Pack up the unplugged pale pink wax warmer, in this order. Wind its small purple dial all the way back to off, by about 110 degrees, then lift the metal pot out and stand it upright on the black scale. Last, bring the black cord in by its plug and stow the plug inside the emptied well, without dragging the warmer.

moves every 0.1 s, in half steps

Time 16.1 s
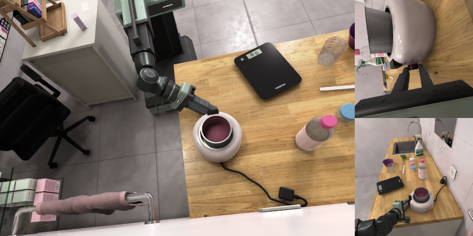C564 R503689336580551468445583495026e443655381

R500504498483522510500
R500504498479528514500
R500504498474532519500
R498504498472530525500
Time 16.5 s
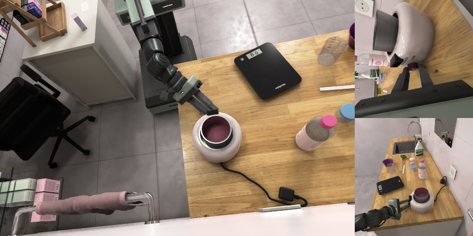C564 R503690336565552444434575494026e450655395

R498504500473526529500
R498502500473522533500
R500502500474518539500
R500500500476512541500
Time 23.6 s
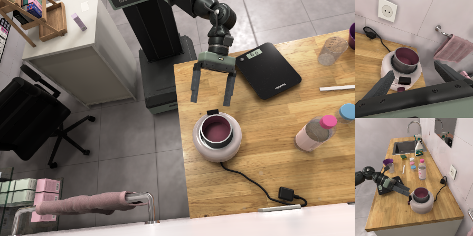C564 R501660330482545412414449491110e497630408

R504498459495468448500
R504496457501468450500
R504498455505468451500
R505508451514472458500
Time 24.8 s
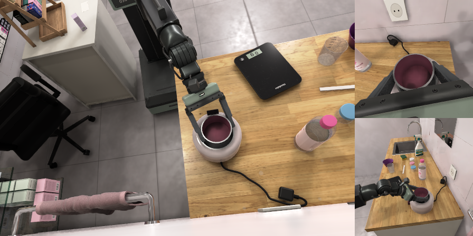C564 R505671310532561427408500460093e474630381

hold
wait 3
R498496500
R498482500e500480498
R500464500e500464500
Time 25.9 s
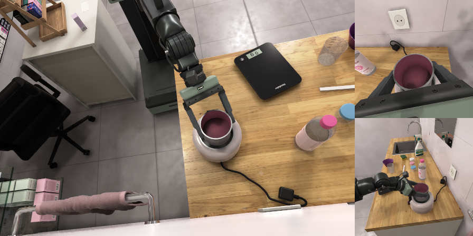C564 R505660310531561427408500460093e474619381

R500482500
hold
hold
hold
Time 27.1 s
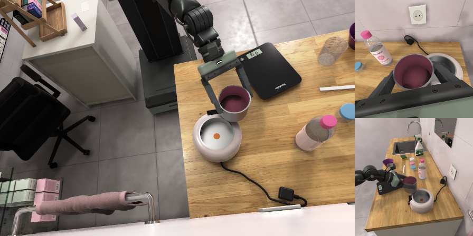C564 R522658330534561428410500457093e484617397

R577500587502494500500
R577498587500492500500
R575498587
R575500589502494500500
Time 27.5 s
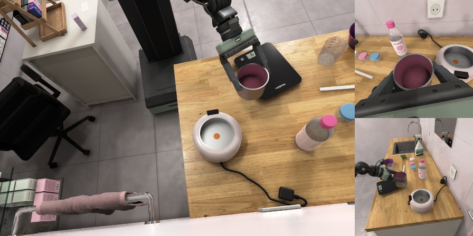C564 R538658348536561429411499454093e495617412

R577500587502494498500
R574500583502494498500
R570498580500494500500
R559498569500494500500
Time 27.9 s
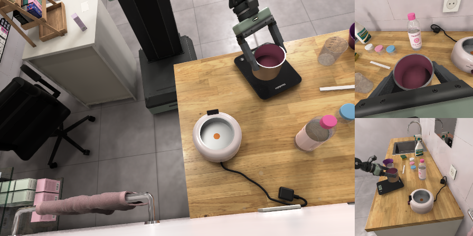C564 R553658365539561431413500450093e506617426

R548500556
R534500541502496500500
R523500526
R511498513
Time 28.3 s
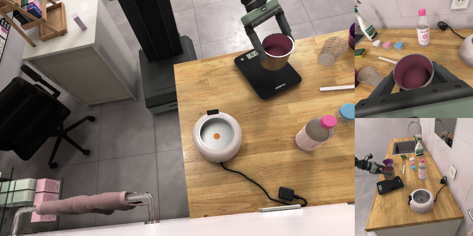C564 R559658373541561432414500449093e512617433

hold
hold
hold
R500502500
R500510500e498512500
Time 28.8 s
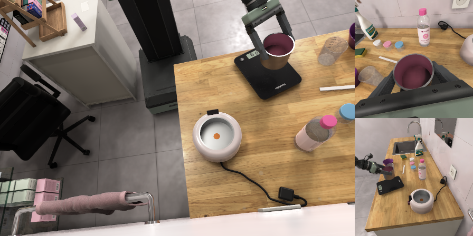C564 R559658373541562433414500448093e512617433

R500524500e498526502
R500540500e500540500
R500552500e502546498
R498556500e502546496
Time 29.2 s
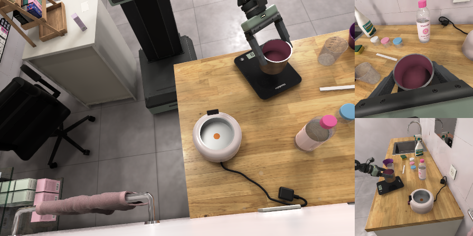C564 R559667373541562433414500448093e512624433

R498554500e502546498
R500552502e500546500
R500548502e500546502
R500536500e496544504
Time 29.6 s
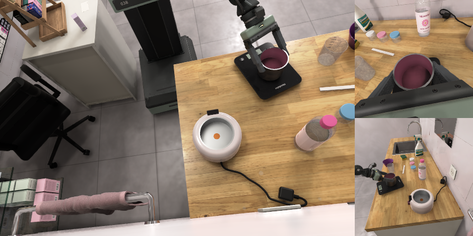C564 R559677373540562433414500448093e512634433

R500520500e496526502
hold
R500502500
hold
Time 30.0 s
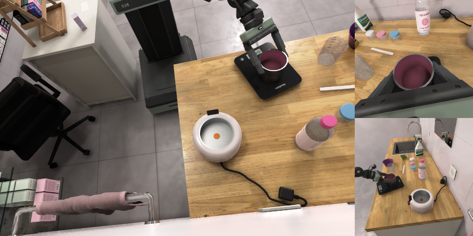C564 R559678373541561432414500448093e512637434

hold
R500502500500500500517
hold
hold
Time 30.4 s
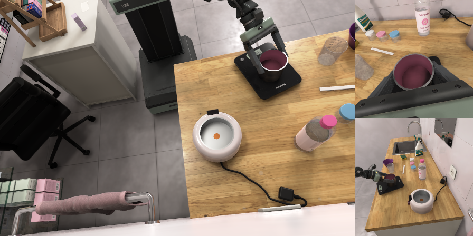C564 R559678373541561432414500448101e512637434

hold
hold
hold
hold
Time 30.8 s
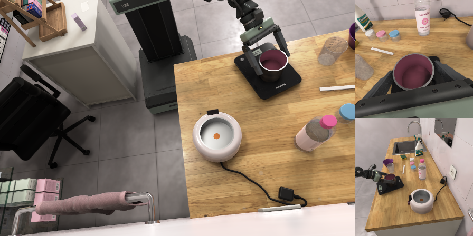C564 R559678373541561432414500448110e512637434

R500500500500500500500
hold
hold
R504482496491500495500
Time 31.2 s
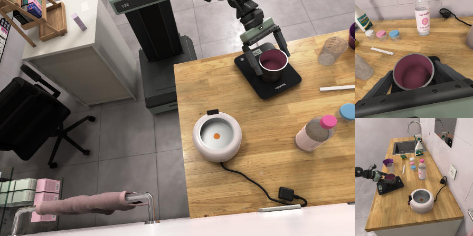C564 R559678373541561432414500448110e512637434

R505462487483500490500
R505444471476500484500
R501438450472502485491
R491452425479504488500
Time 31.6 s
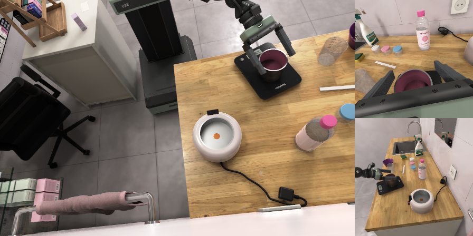C564 R560667366545545423414500449110e510637434

R481472405487504493484
R476486396494506497500
R476492398496506498482
R476494396498506498500
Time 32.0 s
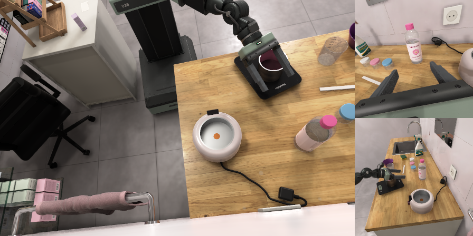C564 R555665344543541420412500452087e509637418

R474496396498506498493
R474496396498508500500
R474496398498508500493
R476496398498506498500
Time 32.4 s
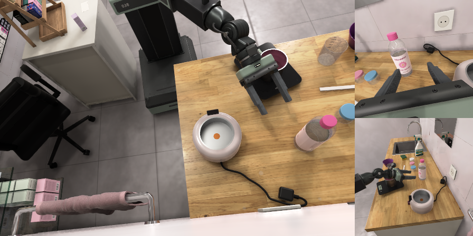C564 R550664323540540418410500457073e508637399

R474496398498506498495
R478496398498506500500
R482496397498506500500
R490496396498506498500
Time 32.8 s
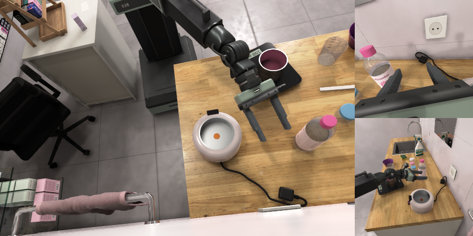C564 R546664301537540416408500460068e507637380

R500496398498506498500
R510496397
R514496398498504500497
R514496412
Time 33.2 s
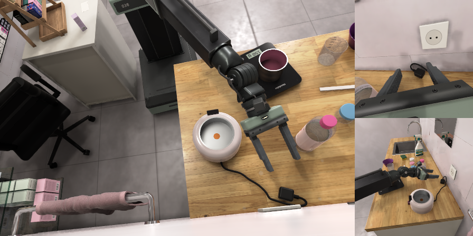C564 R548663279534539414407500463068e511637360

R511496429498502500500
R509496447
R506496461
R504498480
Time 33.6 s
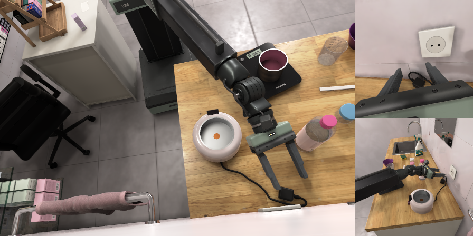C564 R550663269534538414407500463065e514637348

R501498494500502500500
hold
hold
R498500500
R500508500e498510500
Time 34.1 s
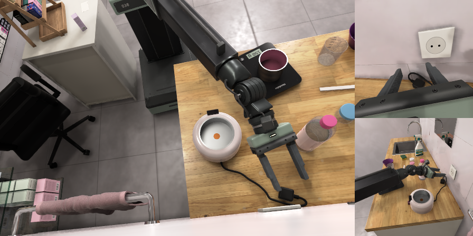C564 R550663269533538414407500464065e515637347

R500524500e498526500
R500542500e500538498
R500554500e500546498
R500556500e500546496
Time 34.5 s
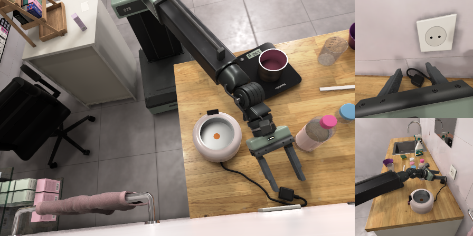C564 R550670269533539414407500464065e515644347

R500554500e500546498
R500550500e498546498
R500542500e498546502
R500526500e498534502
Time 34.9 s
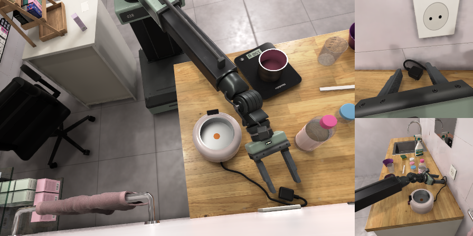C564 R550680269533539414407500464065e515654347

Re498514502
hold
hold
hold
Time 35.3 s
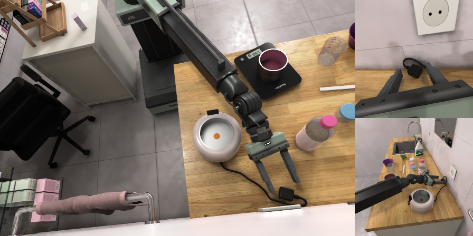C564 R550682269533538414407500464065e515656347

hold
R501514492506500501496
R504526483510502503500
R508530477513502505500
R510526477511502505500
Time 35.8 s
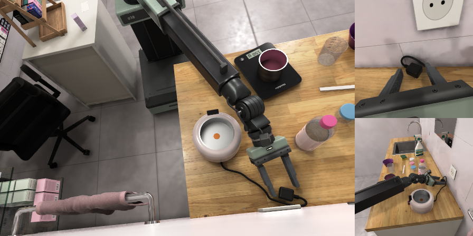C564 R551686266531544416406500465061e517656343

R508518479508502503500
R506512483
R503506492502500500500
hold
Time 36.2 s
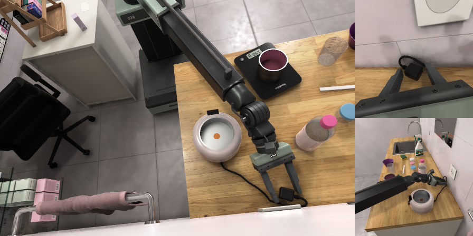C564 R553688263530548418406500466061e519656339

R500500500
hold
hold
hold
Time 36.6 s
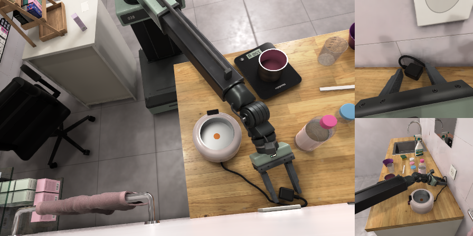C564 R553688263530548418406500466061e519656339

R502500498500496500460
R504502496500492500460
R504502496500494500460
R502500498
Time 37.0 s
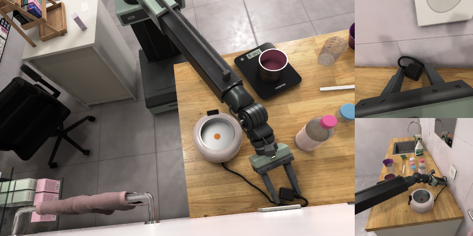C564 R553689262532549419407500463052e518656337

R502500500498498500463
hold
R502498500500500500500
hold
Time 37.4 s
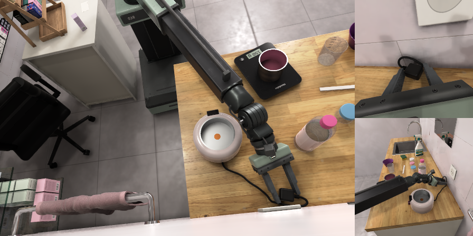C564 R553689262532548419407500463052e518656337

hold
hold
R499498512
R497496526498498498500
R494492543496500498500
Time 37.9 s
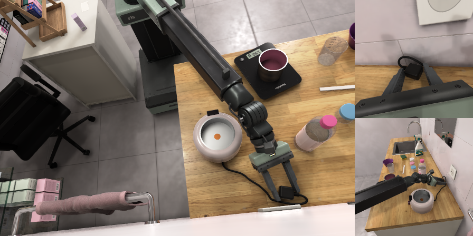C564 R553688265533548419407500462052e517656340

R491490551496500498500
R491490549496500498500
R492492537
R496496520
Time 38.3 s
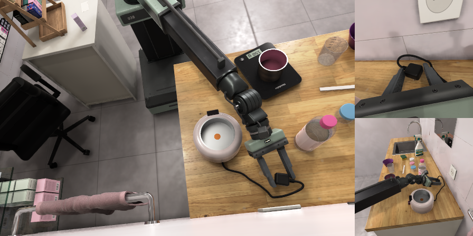C564 R551687274534545418407500462052e515656350

R499498508500500500500
hold
R500500500
R500498500
R500490500e500492500
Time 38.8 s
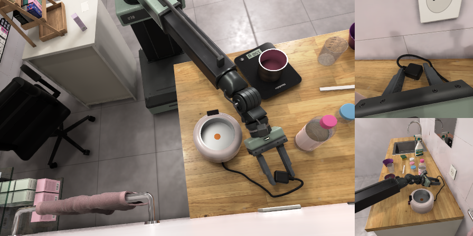C564 R551686275534545417407500462052e515656351

R500474500e500476500
R500456500e500460502
R498444500e500454504
R500438502e499452506
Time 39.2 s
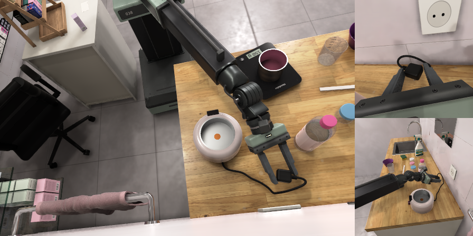C564 R551677275534545417407500462052e515649351

R500440502e498454504
R500448500e500454502
R500460500e502454496
R500478500
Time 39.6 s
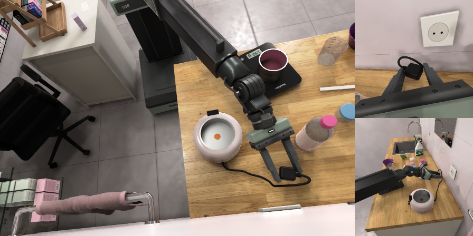C564 R551668275534545417407500462052e515639351

hold
hold
hold
hold
